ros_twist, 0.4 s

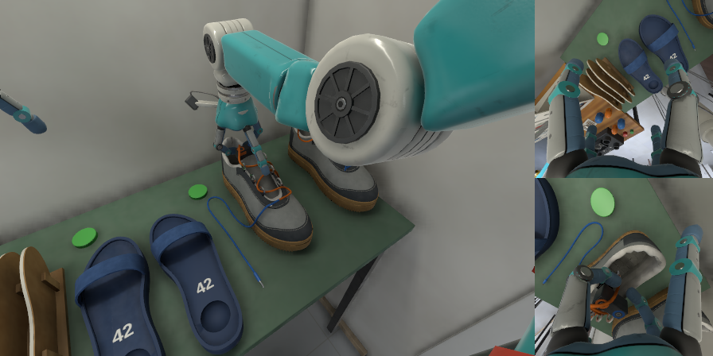R 532 -258 116, 1 0 -100, -1 -100 0, 14, tips 0 -14 111, 90 0 114, 0 14 111, -96 0 109. L 479 88 312, 0 0 -100, 0 -100 0, 126, tips 0 73 123, 73 0 123, 0 -73 123, -73 0 123. Base. Head -36 44. Camera 142 -48 462, 58 -42 -70, -59 -81 0

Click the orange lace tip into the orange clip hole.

right_twist: {linear: {x: -0.015, y: 0.000, z: -0.028}, angular: {x: 0.00, y: 0.00, z: 0.00}}
right_gripper: {position: 0.014}
right_thumb: {thumb_x: 0.000, thumb_y: 0.000, thumb_z: 0.000}
right_index: {index_x: 0.000, index_y: 0.000, index_z: 0.000}
right_middle: {middle_x: 0.000, middle_y: 0.000, middle_z: 0.000}
right_ring: {ring_x: 0.000, ring_y: 0.000, ring_z: 0.000}
left_twist: {linear: {x: 0.000, y: 0.000, z: 0.000}, angular: {x: 0.00, y: 0.00, z: 0.00}}
left_gripper: {position: 0.126}
left_thumb: {thumb_x: 0.000, thumb_y: 0.000, thumb_z: 0.000}
left_index: {index_x: 0.000, index_y: 0.000, index_z: 0.000}
left_middle: {middle_x: 0.000, middle_y: 0.000, middle_z: 0.000}
left_ring: {ring_x: 0.000, ring_y: 0.000, ring_z: 0.000}
cmd_vel: {linear: {x: 0.000, y: 0.000}, angular: {z: 0.000}}
head: {pan: 0.00, tilt: 0.00}
